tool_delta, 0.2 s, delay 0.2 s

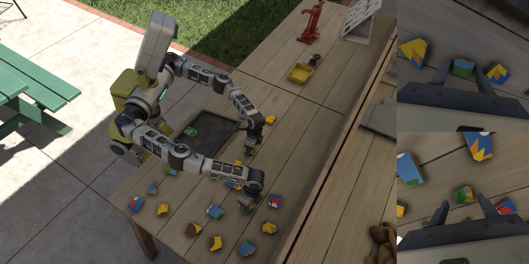R 202 1124 530, 0 100 0, 67 0 74, 68. L 248 1150 828, 0 100 0, 43 0 90, 58. Base. Camera 1173, 0 78 63, 100 0 0

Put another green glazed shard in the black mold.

R500500500 L500500495500500500476 B500500500
